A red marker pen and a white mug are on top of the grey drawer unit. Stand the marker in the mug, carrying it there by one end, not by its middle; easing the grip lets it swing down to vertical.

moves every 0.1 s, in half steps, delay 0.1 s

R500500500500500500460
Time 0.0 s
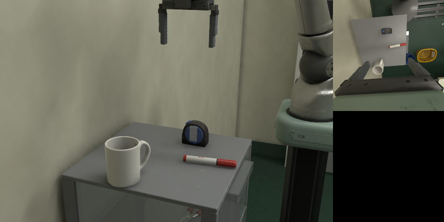C519 R512540479500600500592500462110e588478529

R501510498500510500460
R504528495500524500460
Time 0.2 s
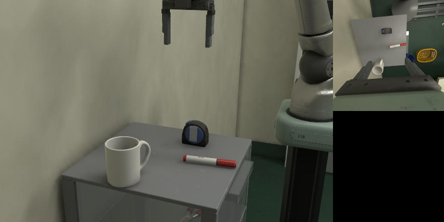C519 R512541479500600500592500461077e588478529

R505546491500538500464
R507560488500548500500
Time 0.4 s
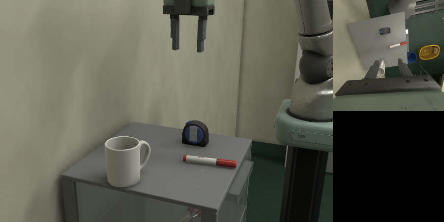C519 R513545478500600500587500450039e588478528

R509570486500550500500
R509572488500550500500
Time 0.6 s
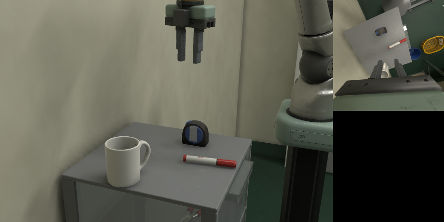C519 R514552477500600500576500434034e588478527

R508572490500552500500
R505572491500552500500
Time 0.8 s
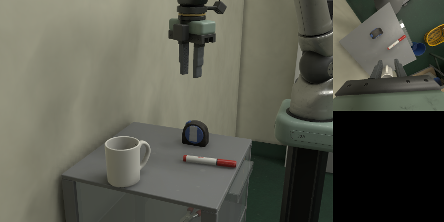C519 R515562475500600500557500418034e586479525

R505572491500550500500
R505572491499552502500
